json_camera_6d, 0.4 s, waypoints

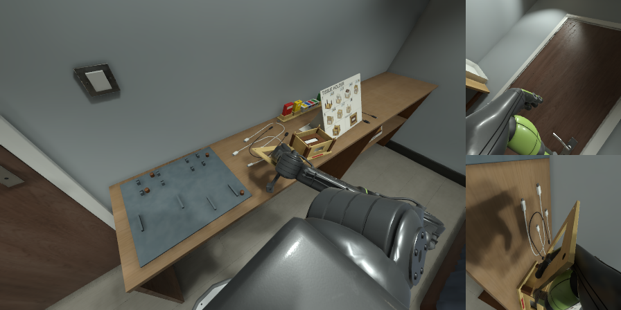R 235 26 700, 68 20 71, -53 -54 66, 19, tips 13 27 124, 23 56 124, 6 67 125, -10 43 56, -22 42 51. L -486 302 47, -24 -69 68, 92 7 39, 96, tips 15 12 123, 21 -106 124, 4 -106 125, -13 -107 122, -28 -104 102. Base. Head -40 45. Camera 633, 0 -70 -71
{"right": {"position": [0.235, 0.026, 0.700], "rotation": [-0.509, 0.821, 0.258, -0.531, -0.536, 0.656], "gripper": 0.019, "thumb": [0.013, 0.027, 0.124], "index": [0.023, 0.056, 0.124], "middle": [0.006, 0.067, 0.125], "ring": [-0.010, 0.043, 0.056], "little": [-0.022, 0.042, 0.051]}, "left": {"position": [-0.486, 0.302, 0.047], "rotation": [0.317, -0.720, -0.617, 0.918, 0.068, 0.392], "gripper": 0.096, "thumb": [0.015, 0.012, 0.123], "index": [0.021, -0.106, 0.124], "middle": [0.004, -0.106, 0.125], "ring": [-0.013, -0.107, 0.122], "little": [-0.028, -0.104, 0.102]}, "base": [0.000, 0.000, 0.000], "head": [-0.699, 0.792]}

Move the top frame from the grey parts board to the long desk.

{"right": {"position": [0.209, 0.076, 0.722], "rotation": [-0.406, 0.843, 0.353, -0.523, -0.531, 0.666], "gripper": 0.004, "thumb": [0.012, 0.044, 0.119], "index": [0.023, 0.053, 0.122], "middle": [0.005, 0.051, 0.118], "ring": [-0.011, 0.043, 0.055], "little": [-0.021, 0.041, 0.052]}, "left": {"position": [-0.486, 0.302, 0.047], "rotation": [0.316, -0.721, -0.617, 0.918, 0.068, 0.391], "gripper": 0.096, "thumb": [0.015, 0.012, 0.123], "index": [0.021, -0.106, 0.124], "middle": [0.004, -0.106, 0.125], "ring": [-0.013, -0.107, 0.122], "little": [-0.028, -0.104, 0.102]}, "base": [0.000, 0.000, 0.000], "head": [-0.697, 0.792]}
